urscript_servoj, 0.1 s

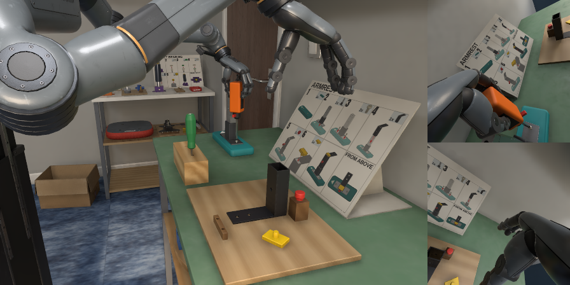R joints 24 25 -26 113 13 -91 39, 586 -149 323, 0 0 -100, 100 0 0, 96, tips 17 -13 122, 29 106 124, 6 107 125, -18 107 121. L joints 0 62 -7 100 77 -52 -26, 532 415 214, 3 -3 -100, -85 52 -4, 35, tips 16 -21 123, 26 -73 124, 6 -73 124, -14 -43 57. Torso joints 859. Camera 405 -678 400, 4 95 -32, 100 -4 -1
servoj([0.4226, 0.4393, -0.4547, 1.9703, 0.2261, -1.5796, 0.6735]) # right
rq_move(0) # right
set_thumb([0.017, -0.013, 0.122]) # right
set_index([0.029, 0.106, 0.124]) # right
set_middle([0.006, 0.107, 0.125]) # right
set_ring([-0.018, 0.107, 0.121]) # right
servoj([-0.0037, 1.0810, -0.1200, 1.7400, 1.3525, -0.9099, -0.4462]) # left
rq_move(161) # left
set_thumb([0.016, -0.021, 0.123]) # left
set_index([0.026, -0.073, 0.124]) # left
set_middle([0.006, -0.073, 0.124]) # left
set_ring([-0.014, -0.043, 0.057]) # left
set_torso([0.859])

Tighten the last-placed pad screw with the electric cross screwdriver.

servoj([0.4337, 0.4353, -0.4582, 1.9575, 0.2269, -1.5806, 0.6744]) # right
servoj([0.0066, 1.0636, -0.1402, 1.7072, 1.3561, -0.9057, -0.4696]) # left
rq_move(199) # left
set_thumb([0.020, -0.057, 0.110]) # left
set_index([0.025, -0.054, 0.119]) # left
set_middle([0.006, -0.054, 0.118]) # left
set_ring([-0.013, -0.042, 0.057]) # left
